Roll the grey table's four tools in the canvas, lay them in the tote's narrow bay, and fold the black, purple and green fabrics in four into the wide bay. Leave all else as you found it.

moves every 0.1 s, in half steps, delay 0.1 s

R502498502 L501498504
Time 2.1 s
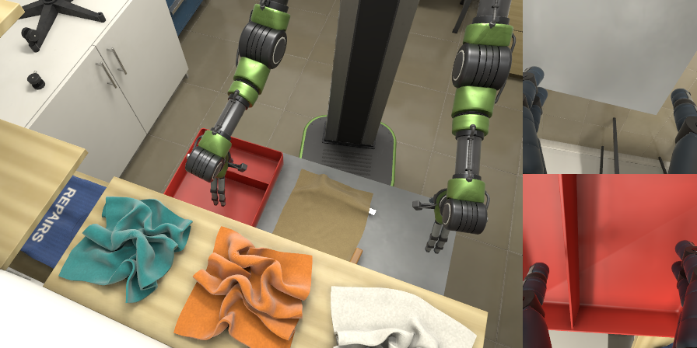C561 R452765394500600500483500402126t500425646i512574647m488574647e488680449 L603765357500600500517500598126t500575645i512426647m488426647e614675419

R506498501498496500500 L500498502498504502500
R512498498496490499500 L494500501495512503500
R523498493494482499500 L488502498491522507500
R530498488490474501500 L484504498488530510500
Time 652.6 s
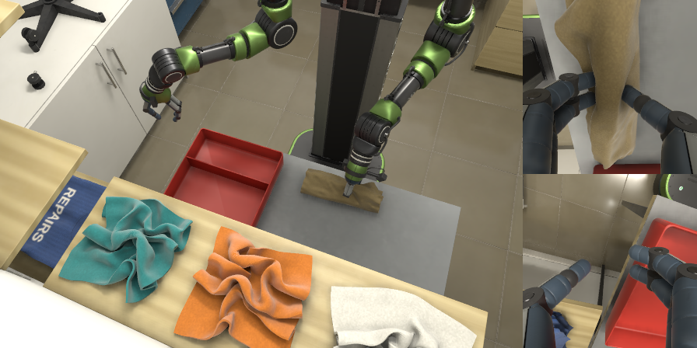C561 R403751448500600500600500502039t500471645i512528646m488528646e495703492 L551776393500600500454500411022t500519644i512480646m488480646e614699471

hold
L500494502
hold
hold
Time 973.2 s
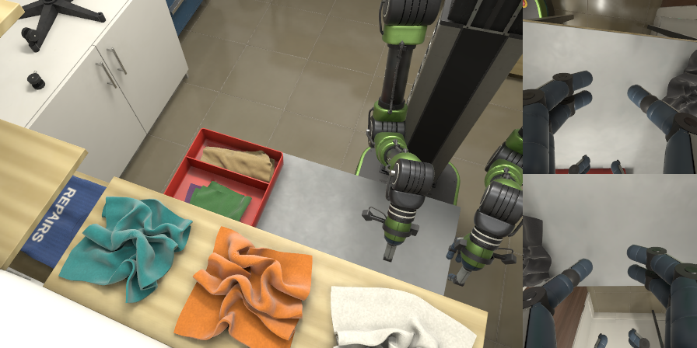C561 R567750337504599491534507594036t500473646i512526647m488526647e576749426 L605750323491600495466493406036t500527645i512474647m488474647e658748396

Re498532469 Le483532477
R500500502e498526473 Le485526480
Re499520480 Le488520482
Re498516484 Le490514486
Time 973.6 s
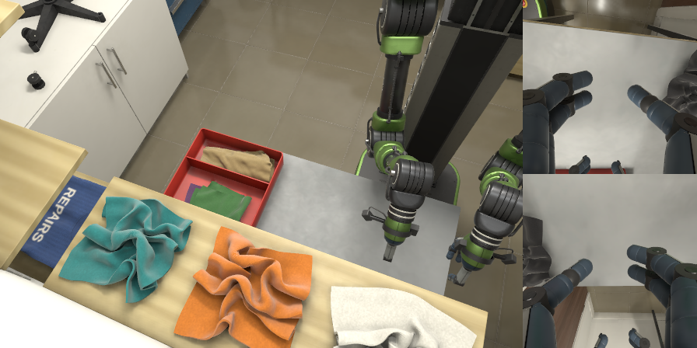C561 R567750337504599491534507594036t500473646i512526647m488526647e576755421 L605750323491600495466493406036t500527645i512474647m488474647e655754392

L500500502
Re499508490 Le493508491
R502500502
hold
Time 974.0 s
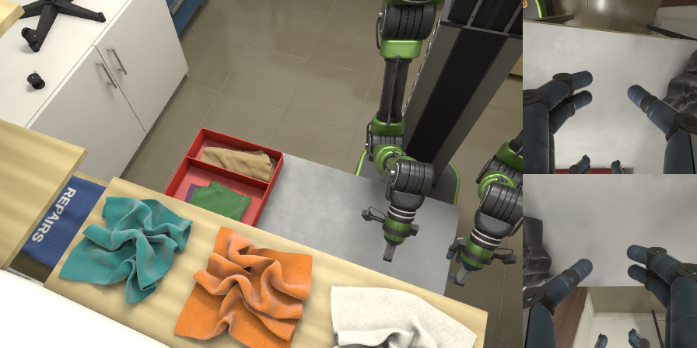C561 R567750337504599491534507594036t500473646i512526647m488526647e576757419 L605750323491600495466493406036t500527645i512474647m488474647e653756390

hold
hold
R495506491496502501500 L498508490496500501500
R491514480492502503500 L491516476492498503500
R483524467487504506500 L484526459485498504500
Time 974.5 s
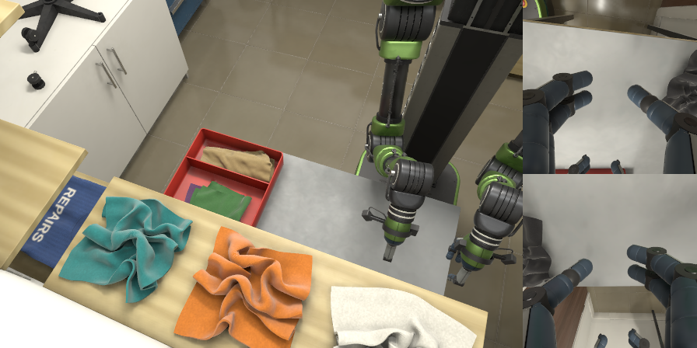C561 R567750336504599490535508594036t500473646i512526647m488526647e576758418 L604750322491599495466492406036t500527645i512474647m488474647e653757390

R478530458483506508500 L477530448481498507500
R474534454480506509500 L474534442479498507500
R475534452478506509500 L473534439479498507500
R475534450478506509500 L475536440479498507500
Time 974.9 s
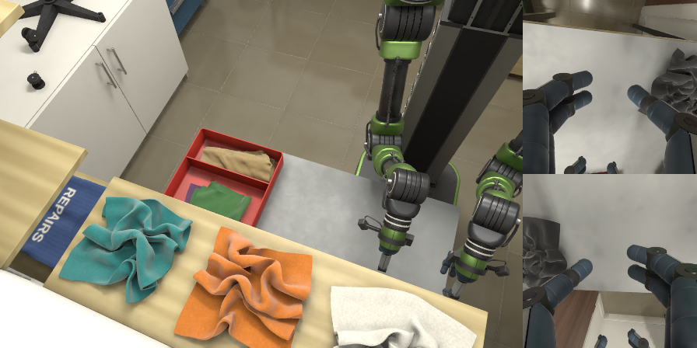C561 R563755329500598482537517591036t500473646i512526647m488526647e576759421 L601755313488598485468482407036t500527645i512474647m488474647e654758391

R477536450481506507500 L475536438479498507500
R479536448485504508500 L479536436483498506500
R484536447487502506500 L479536434487500504500
R486536447489500506500 L481536435490500502500
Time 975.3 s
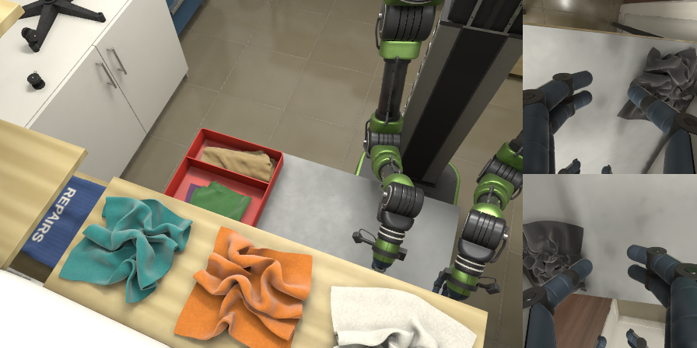C561 R558762320494596471539529588036t500473646i512526647m488526647e575761423 L596762302485595474470471409036t500527645i512474647m488474647e655758391

R488536448491498505500 L481536435490502501500
R488536448493498505500 L481534435492502501500
R488534448493498503500 L483534437492502501500
R490528456495500503500 L488528448
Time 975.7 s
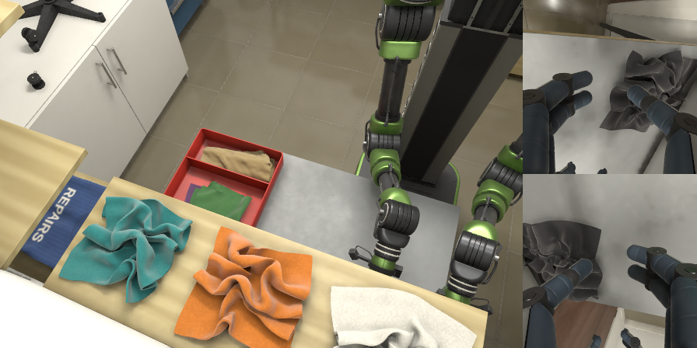C561 R556768310491594466537534586036t500473646i512526647m488526647e575759421 L592769290484594469469466411036t500527645i512474647m488474647e653756387

R493520469495500503500 L491522462494500501500
R496510483 L495510479
R499504496
hold
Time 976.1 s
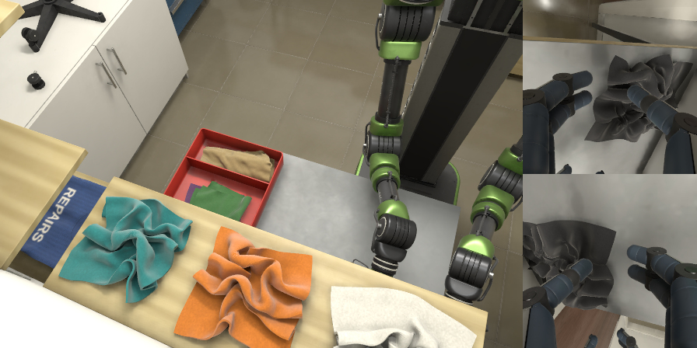C561 R554773303489593465536537586036t500473646i512526647m488526647e575758419 L590773282484593467469463412036t500527645i512474647m488474647e652753384

hold
hold
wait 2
R499504494502500498500t500502500i500499500m500498500 L497504495502500500500t500495500i500505500m500505500
R496510487504500499500t500507498i500495499m500494499 L494508489504500499500
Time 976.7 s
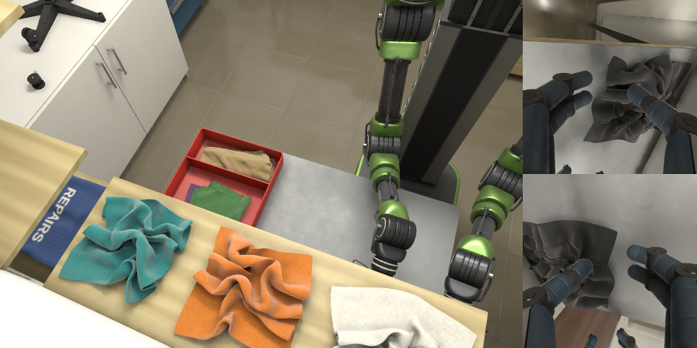C561 R554773303489593464536537585036t500473646i512526647m488526647e575758419 L590773281484593466469463412036t500527645i512474647m488474647e652753384

R492516475507500497500t500503499i500498499m500498499 L487516480507502497500t500495500i500505500m500505500
R491522468508500497500t500508498i500493499m500493499 L484520473509502495500i500502499m500502499
R489526464511500496500t500498501i500500501m500500501 L482524471511502496500t500493498i500506499m500506499
R489526464513500496500t500498501m500501501 L482524471511502496500t500497499i500502499m500503499
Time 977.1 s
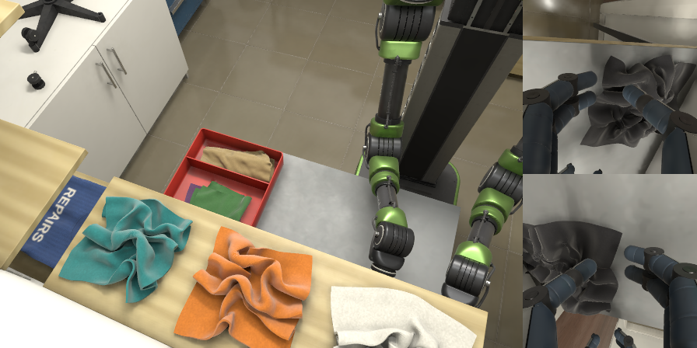C561 R553776299491594468537533587027t500478644i512522646m488522646e574755414 L588776278485594470468466411026t500522645i512479646m488479647e650750380

R489526466515498496500 L483526475513502496500t500494498i500505499m500505499
R490526470517498494500i500501500 L485528478515502494500t500503501i500498501m500498501
R490528474517500492500 L489528480517502494500i500498501
R493526479517500492500 L492524485517500494500m500497501
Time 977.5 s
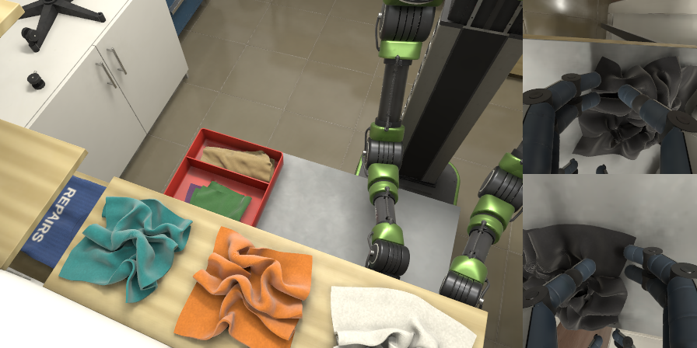C561 R550781293494597476537524590029t500476645i512523647m488523647e572749406 L584781274488597478466475409018t500517644i512483645m488483646e646743373

R494520485515500494500 L496518489515500494500
R497512492513500496500 L497512493511500496500
R498508498508500497500 L500508498508500497500
R500504500507500497500 L500506500507500497500
